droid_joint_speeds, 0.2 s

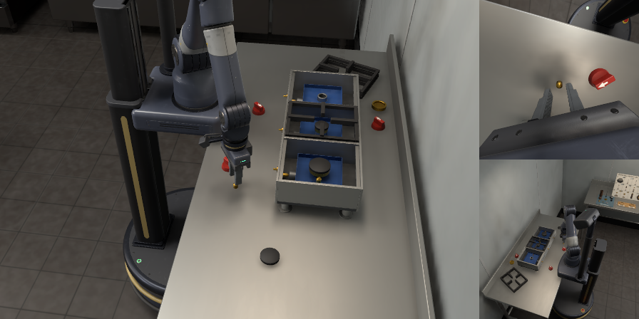R joints 59 38 113 0 28 -89, 232 -288 46, 0 0 -100, -51 86 0, 30. Torso joints 580. Base. Camera 410 -1354 1095, -11 73 -67, 99 15 0

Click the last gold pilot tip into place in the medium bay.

[-0.01, 0.23, 0.00, 0.00, -0.23, 0.01, 0.73, 0.000, 0.000, 0.000, 0.00]
